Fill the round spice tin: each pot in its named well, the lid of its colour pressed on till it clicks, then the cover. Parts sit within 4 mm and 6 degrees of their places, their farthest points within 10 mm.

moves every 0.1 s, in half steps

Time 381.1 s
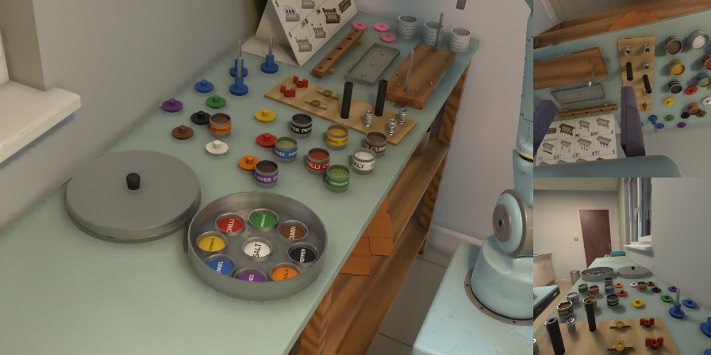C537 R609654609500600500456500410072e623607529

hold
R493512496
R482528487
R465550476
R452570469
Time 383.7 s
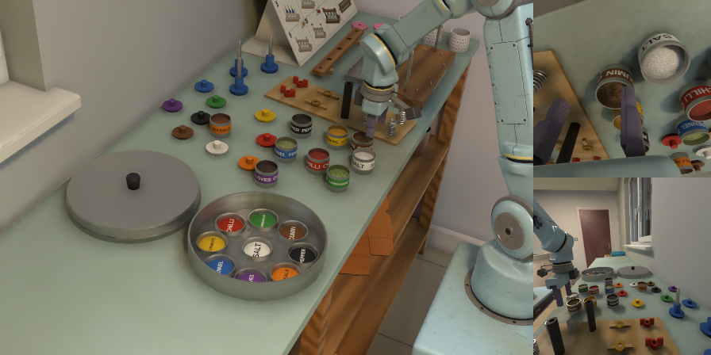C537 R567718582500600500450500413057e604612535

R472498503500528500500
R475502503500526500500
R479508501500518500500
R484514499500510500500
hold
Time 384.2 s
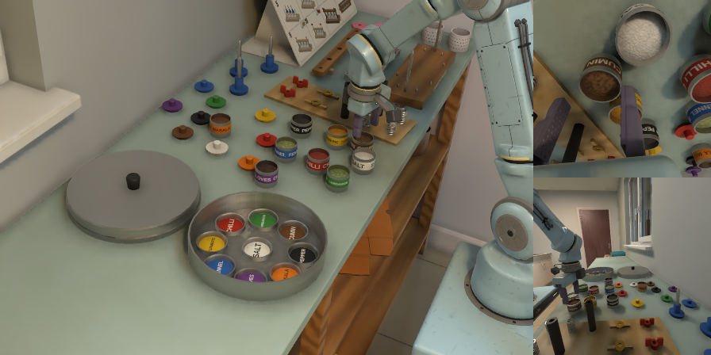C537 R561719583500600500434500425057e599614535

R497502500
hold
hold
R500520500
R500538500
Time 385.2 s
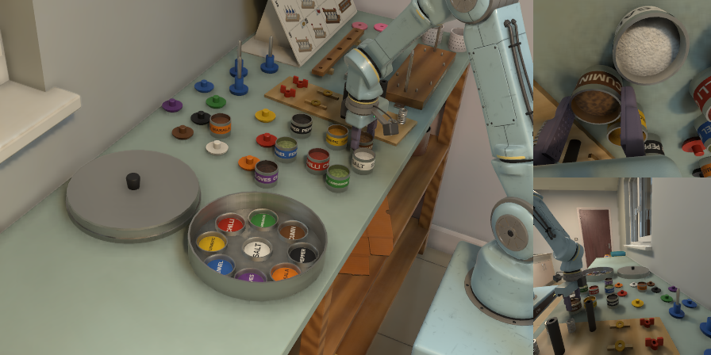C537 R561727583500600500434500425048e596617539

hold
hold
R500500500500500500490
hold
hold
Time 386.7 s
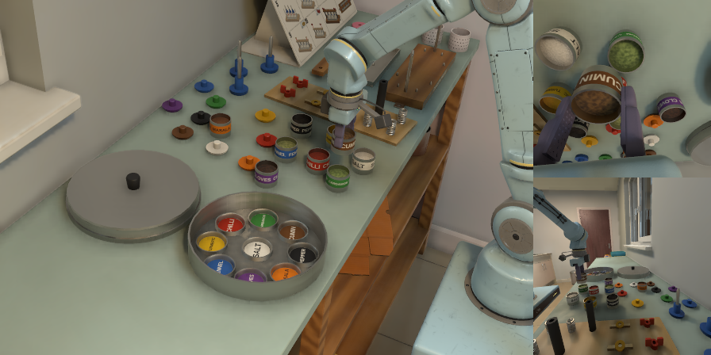C537 R546709555501600500456501410047e600608520

R452500409500480500500
R452498406500478500500
R452500409499478501500
R452500409499478501500
R452500409500480500500e480504486
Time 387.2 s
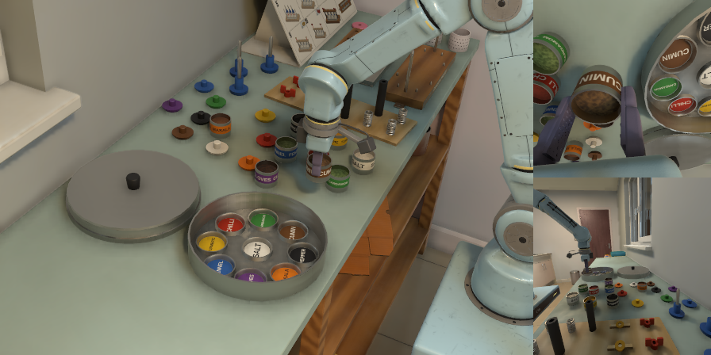C537 R534709529500600500475500403047e596608513

R452502409500480500500
R457506414500480500500
R459512419500482500500
R471524448500490500500
R486530474
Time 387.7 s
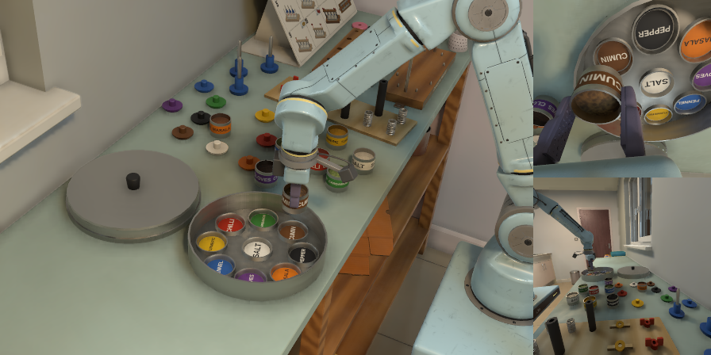C537 R524713510500600501489501401047e588610510

R494520491
hold
hold
hold
hold
R504520496
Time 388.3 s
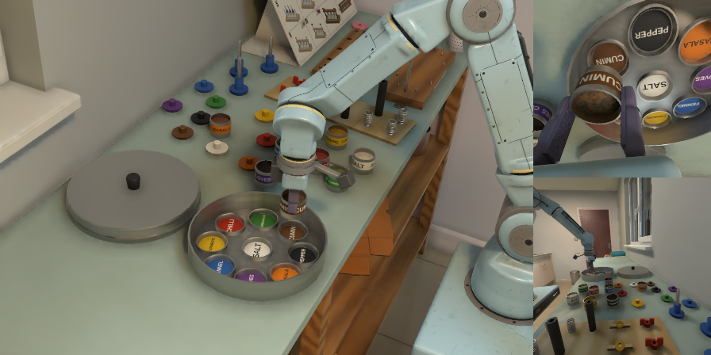C537 R523715509500600501489501401047e586611510

R507540490
R506546492
R503540497
R500530500
R500520500
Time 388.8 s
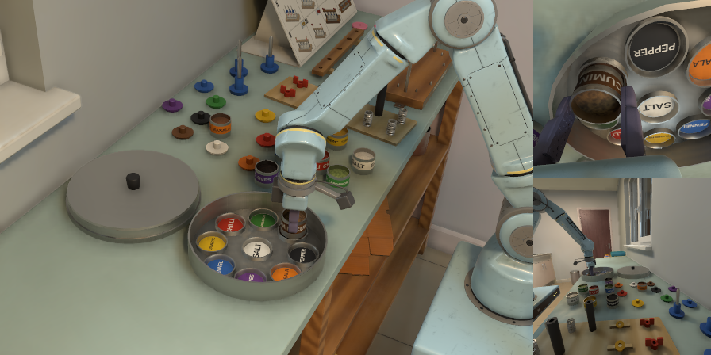C537 R524725508500600500489500401047e580614511

R500510500
R500506500500500500510
R500502500500500500505
hold
hold
R499500499
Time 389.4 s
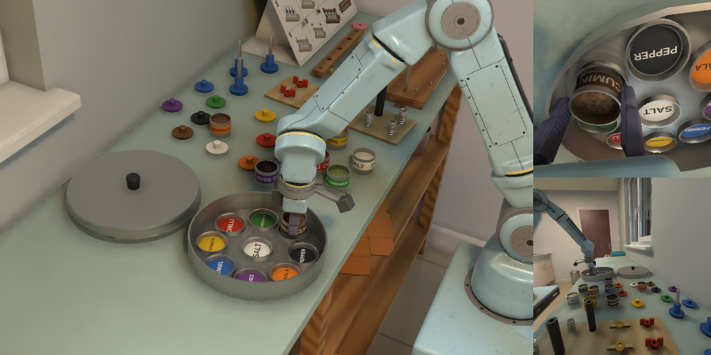C537 R524726508500600500489500401052e579615511

hold
R500500500
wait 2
R500476500
R497454503
R489440528500508500500
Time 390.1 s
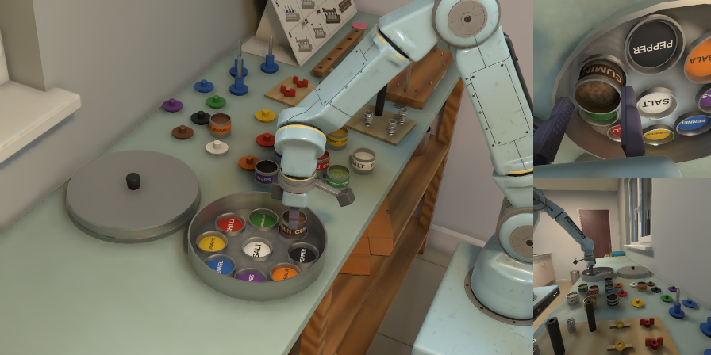C537 R524721508500600500489501401052e582613510

R476444561500518500500
R467464589500524500500
R463490599500524500504
R461502606500524500500
R464502606500524500500
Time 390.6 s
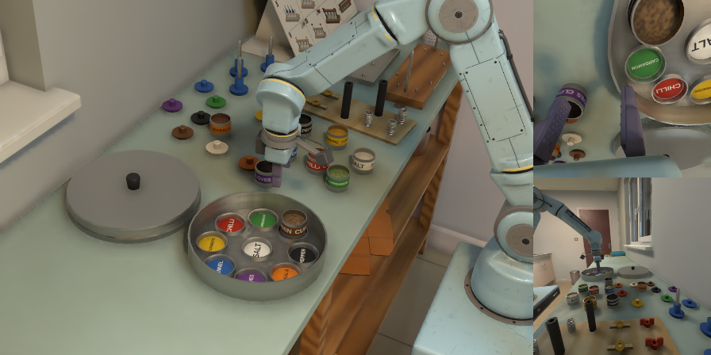C537 R515714531500600500469500405056e581616518

R466508599500522500500
R467518592500520500500
R477528562501512501500
R489532531501504501500
R496522510
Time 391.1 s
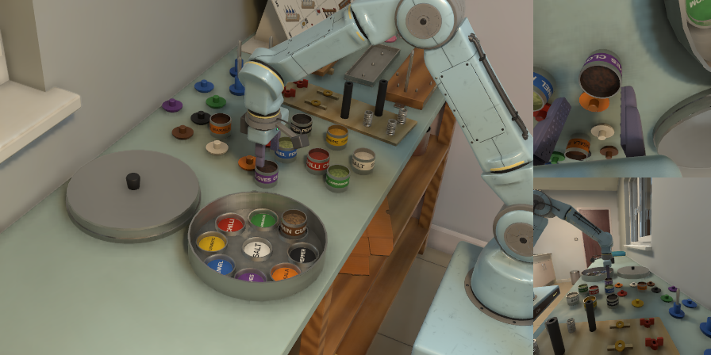C537 R508719550500600500456500410056e573624528

R500508503
hold
hold
R501504493
R501510487
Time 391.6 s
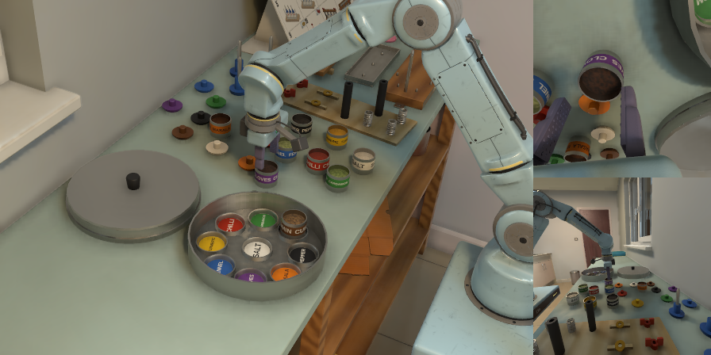C537 R508720550500600500456500410056e573624528

R501520490
R503528497
R501526501
R503522503500500500484
R501512504
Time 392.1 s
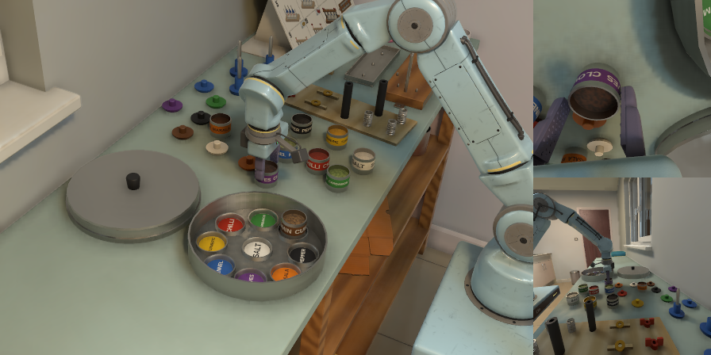C537 R509726549500600501456500410056e571626529

hold
R501500501
hold
hold
R500500500500500500490
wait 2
R500478500
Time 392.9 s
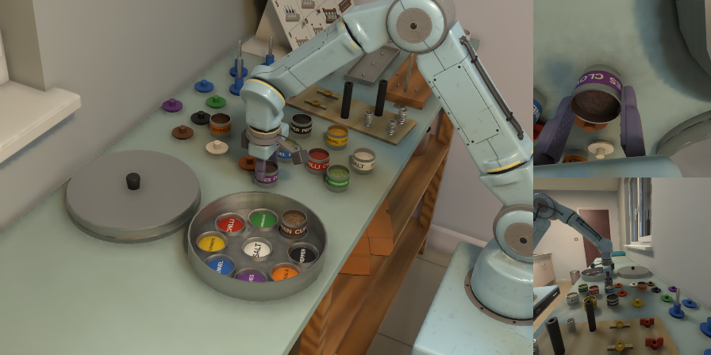C537 R509727550500600500456500410047e571626529

R499454499500502500500
R497428486500506500500
R493416467500510500500
R490434436500514500500
R489466409500516500500
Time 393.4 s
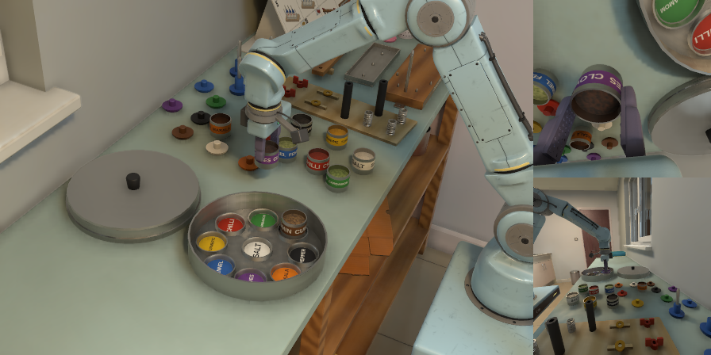C537 R508710543500600501449500414047e576619522

R486488398499518499500
R488496394499518499500
R488500394500516500500e493494459
R488500394500516500500
R488500394500518500500
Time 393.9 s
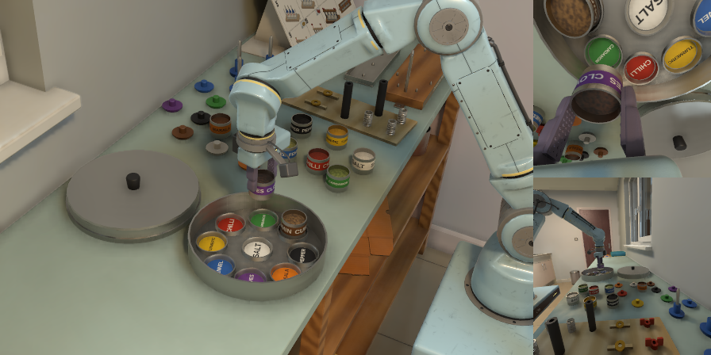C537 R505708514500600500436500423047e575617509

R486500392500518500500
R486500395500516500500
R486500395500516500500
R488506400500516500500
R489512407500514500500
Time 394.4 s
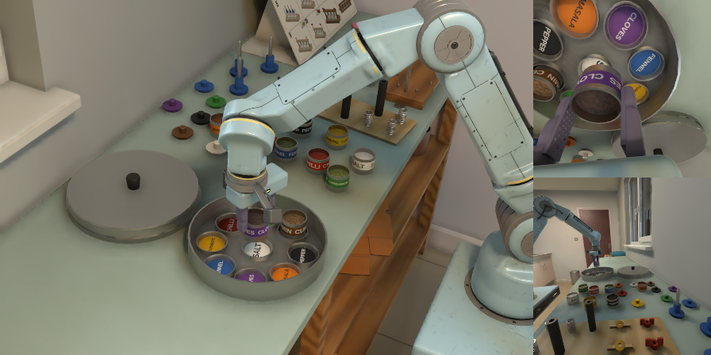C537 R502709485500600501425501434047e572618496

R492524435500510500500
R496530467
R500520492
R500506497
hold
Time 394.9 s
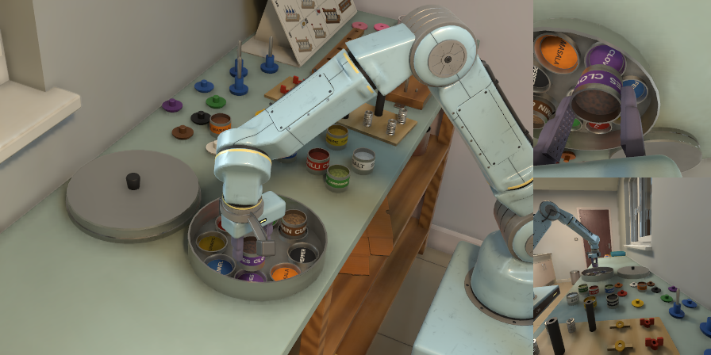C537 R501714476500600501422501438047e568620491

hold
R501522501
R501542501
R500546500
R500540500
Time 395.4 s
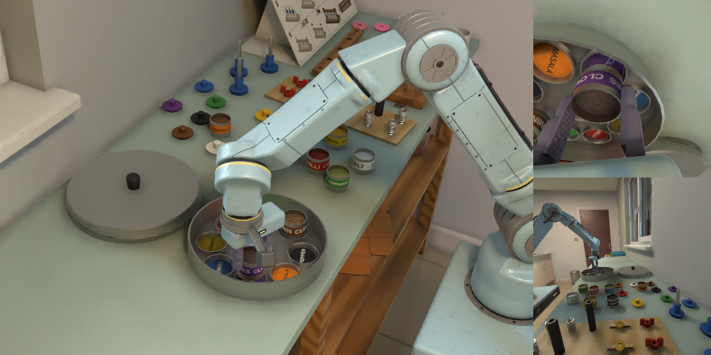C537 R501721476500600501422501438047e565622491

R500528500
R500520500
R500510500
R500506500500500500510
R500502500500500500505
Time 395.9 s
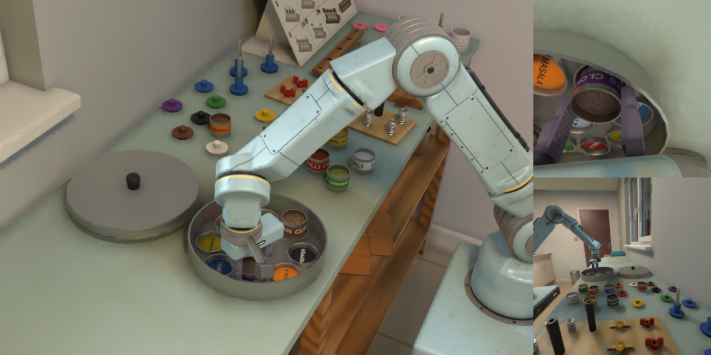C537 R501726476500600501422500438049e563624491

hold
hold
hold
hold
R499480499
R501460501500498500500
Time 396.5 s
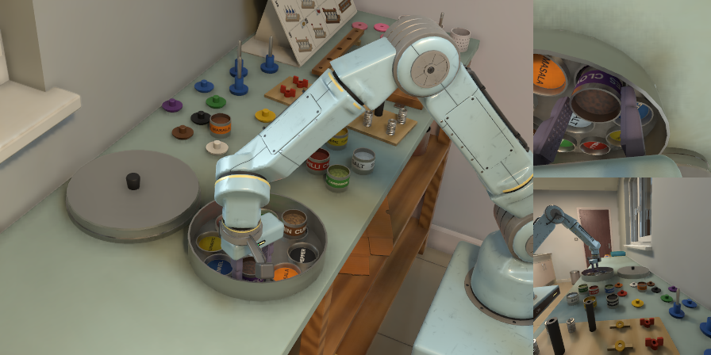C537 R500725476500600501422501438052e563624491

R514444520500494500500
R528444545500490500500
R542462568500486500500
R552484581499484499505
R555498586499486499500
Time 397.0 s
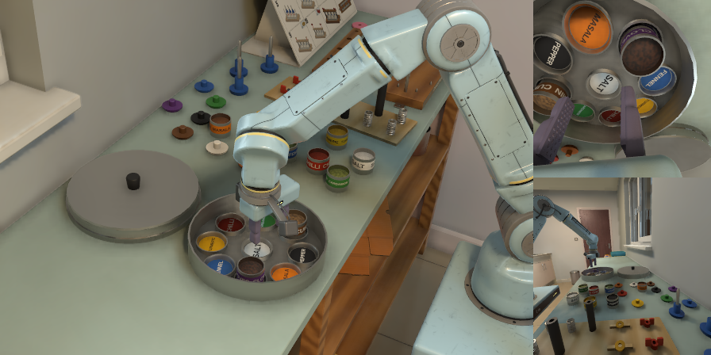C537 R509714489500600500429500430054e575616498

R555500589500486500500
R555500586500486500500
R556500588500484500500
R555500586500484500500
R556500588500486500500
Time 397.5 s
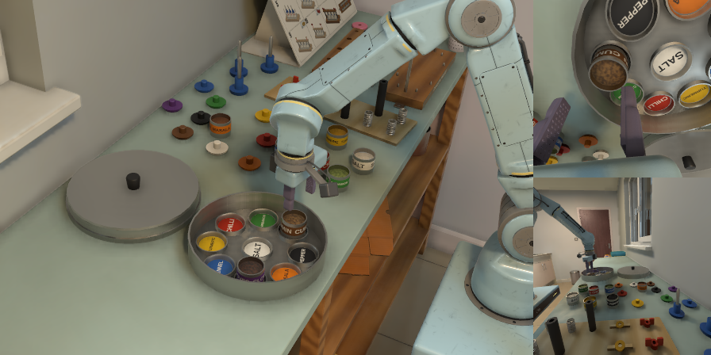C537 R524714513500600500439500421057e586611507

R555500586500486500500
R553500585500486500500
R555500586501486499500
R555500586501486499500
R553508582500486500500
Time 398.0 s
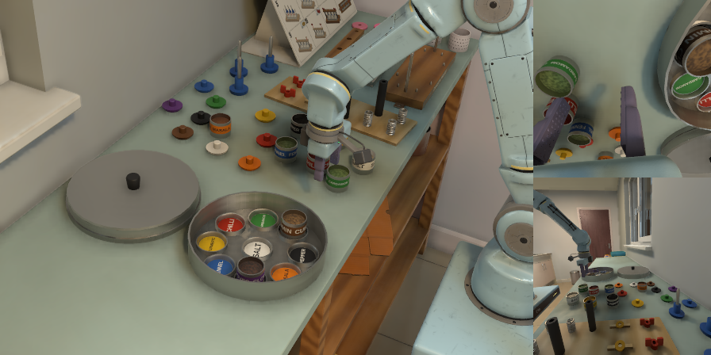C537 R538714537500600500450500413057e595608515

R546518575500488500500
R531526548500492500500
R514530523
R504520507
hold
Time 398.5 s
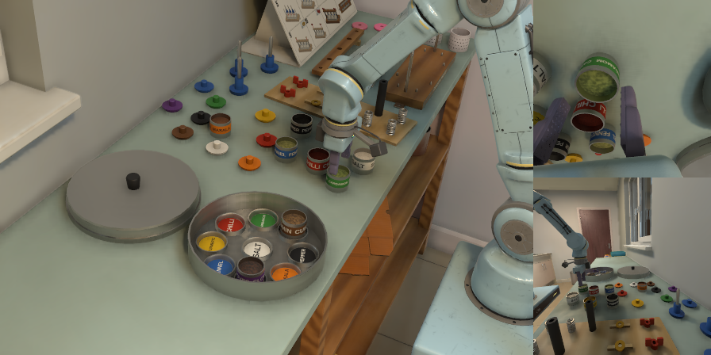C537 R545720548500600500456500410057e595610521

R500500500
hold
R500502500e503502506
R500518500e494506514
R501534501
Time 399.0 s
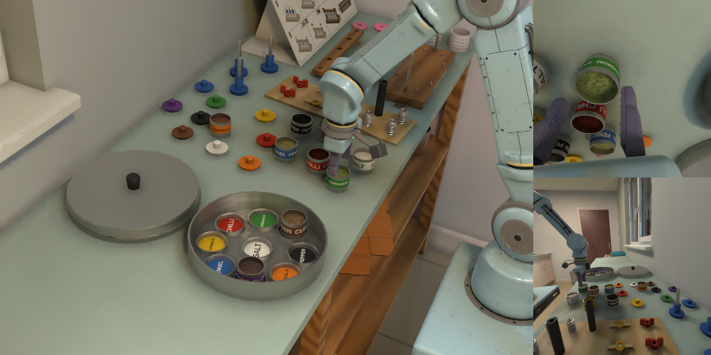C537 R546721548500600500456500410057e595611522

R501534501
R503524503500500500483
R503512503
hold
R501500501
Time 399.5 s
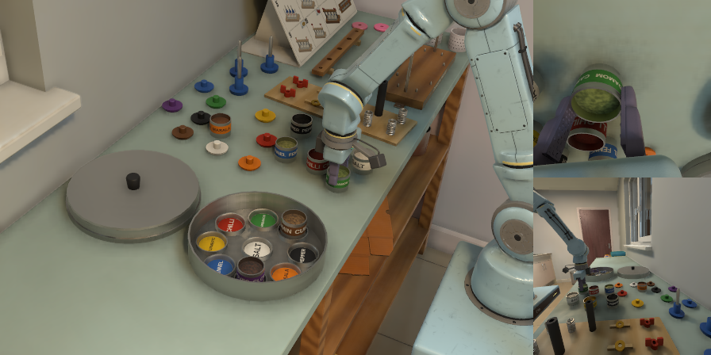C537 R546727549500600500456500410047e592612525

hold
hold
R500500500500500500490
hold
hold
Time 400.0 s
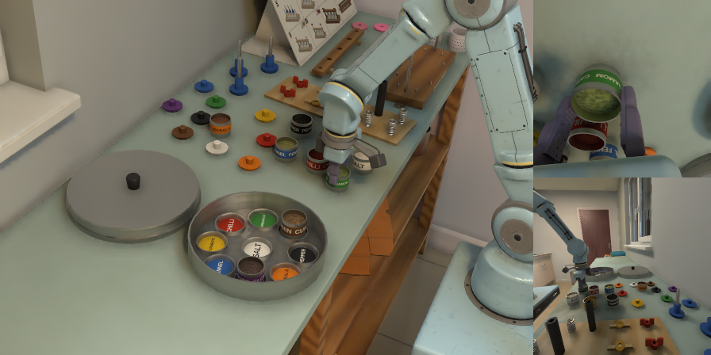C537 R546727549500600500456500410047e592612525

R500480500
R497454497500502500500
R486428491501510501500
R472418483501518499500
R449436463501524499500
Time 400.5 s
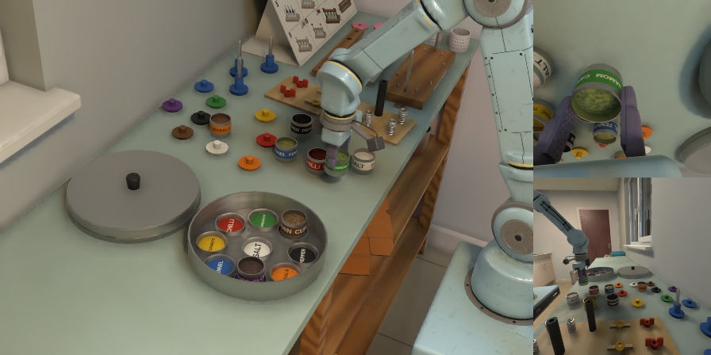C537 R543713547500600501449500414047e597608518

R428464447500528500500
R415484437499530501500
R415496437500528500500
R415502437500528500500
R414504436500530500500
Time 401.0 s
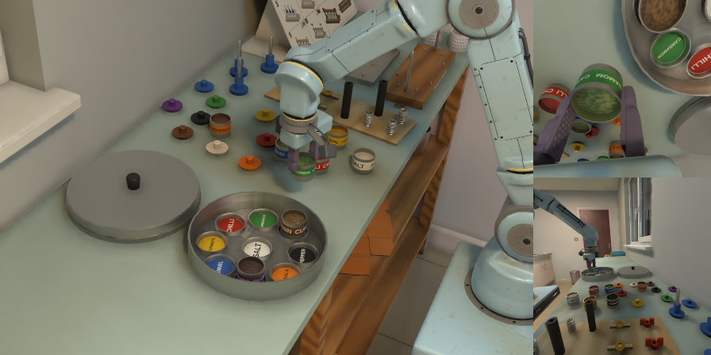C537 R522708531500600501428501430047e587611513

R418506437500530500500
R427512443500526500500
R449524460
R476530482499504501500
R492520494
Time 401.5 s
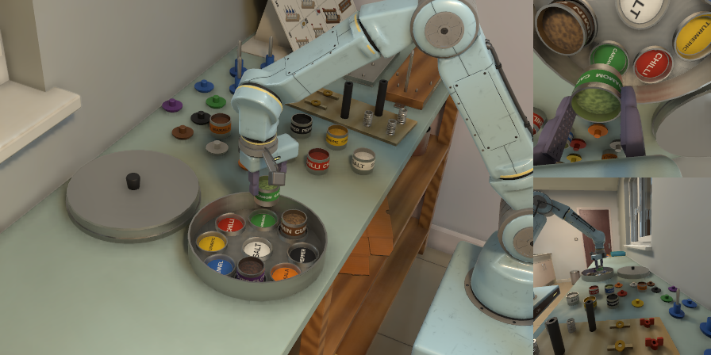C537 R506713519500600500417501445047e574618509

hold
hold
hold
R500520503
R499542504
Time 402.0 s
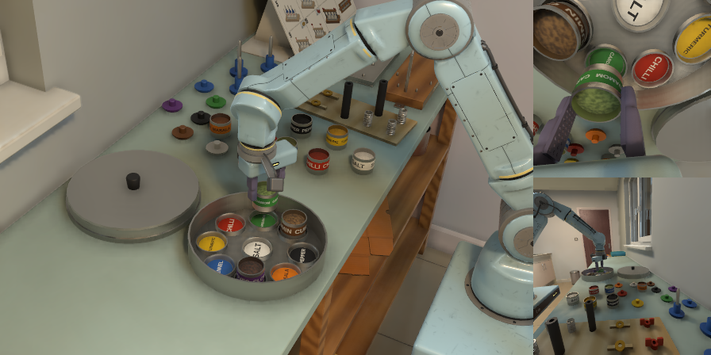C537 R506717519500600500417500444047e573618510

R500548503
R501540501
R500528500
R500520500
R501510499
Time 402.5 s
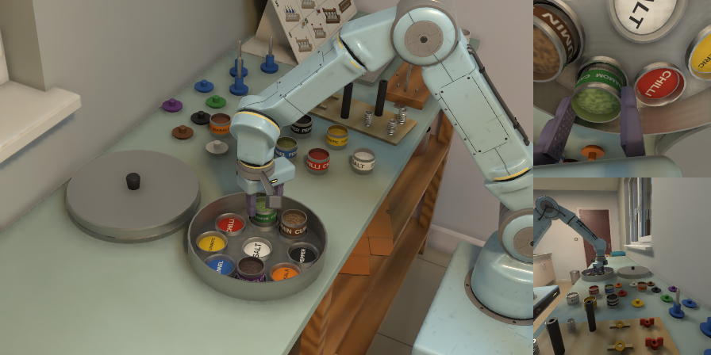C537 R506725519500600500417500445047e568622511

R500504500500500500510
R500502500500500500505
R499500499
R499500499
hold
hold
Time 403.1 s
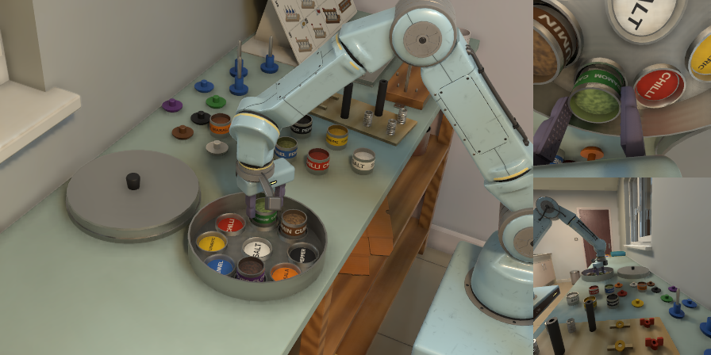C537 R505726519500600500417500445052e567622511

R500478500
R501458504500498500500
R517444523500488500500
R534446548500478500500
R549464570500474500500
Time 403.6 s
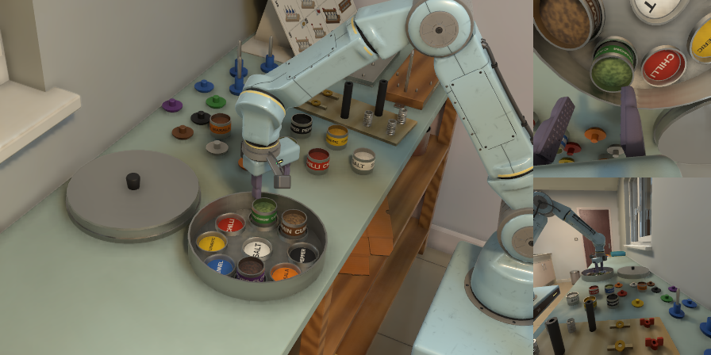C537 R509715524500600500422500438052e575617512

R556488579500472500505
R560500587500470500500
R562500585500472500500
R562500585500472500500
R560500584500472500500
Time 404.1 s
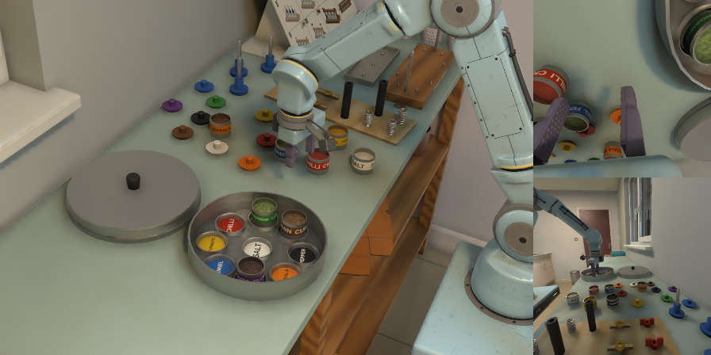C537 R525714547500600500441500419057e586614522

R558508581500472500500
R553518574501476499500e525504543
R535526550501486499500
R517530526
R504520507
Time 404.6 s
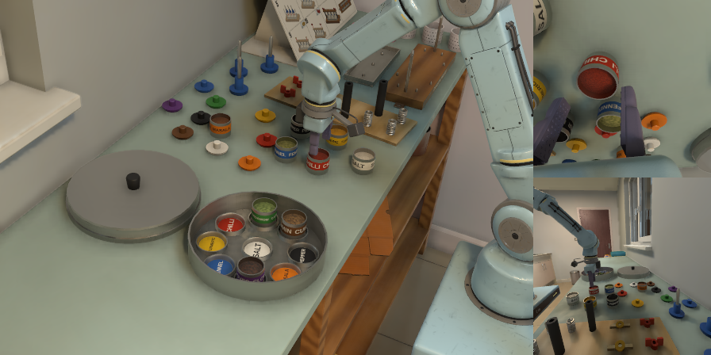C537 R536719563500600500456500410057e590615531

hold
hold
hold
R500520500
R500538500
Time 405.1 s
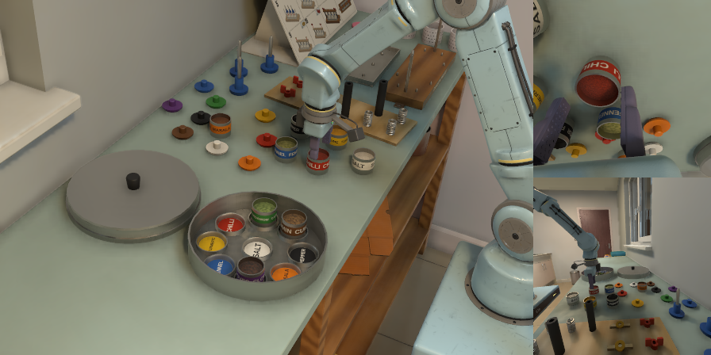C537 R536722563500600500456501410057e589616532

R499538501
R500522503500500500484
R503512503
hold
R501500501
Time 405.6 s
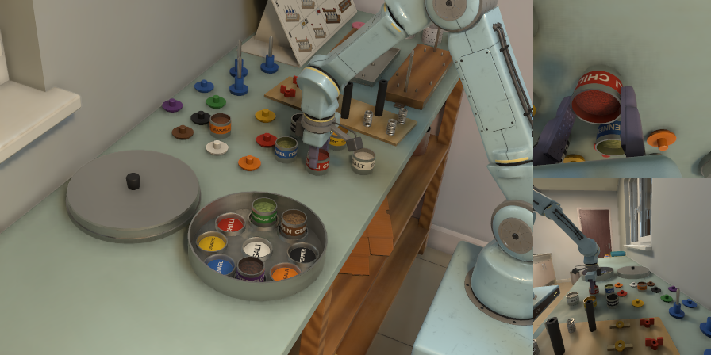C537 R537727564500600500456500410047e587619535

hold
hold
R500500500500500500491
hold
hold
R500476500
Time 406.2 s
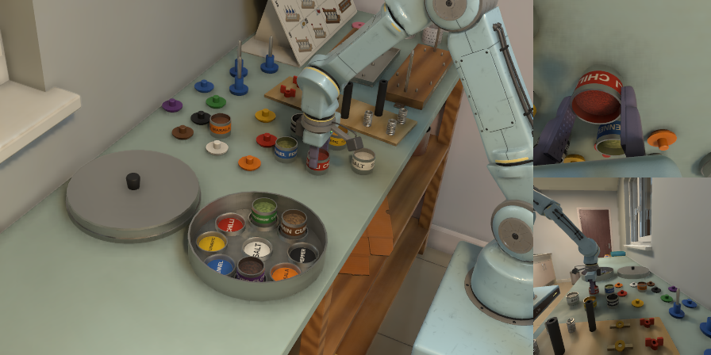C537 R537727564501600500455500410046e587619535

R497448497
R486424486
R473416470
R452438446
R435468426
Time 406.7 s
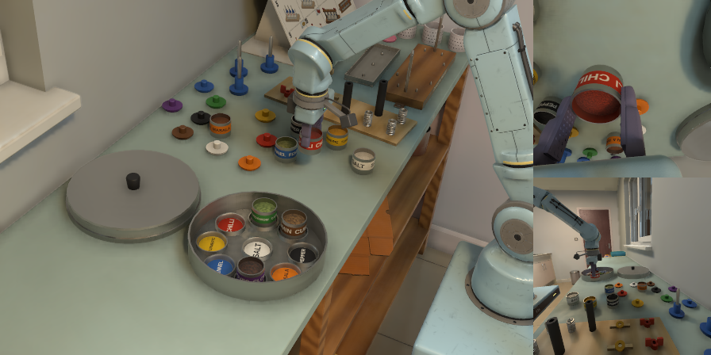C537 R529709555500600500455501411046e591613526

R425492416
R424498415
R424500415
R424500415
R427500415
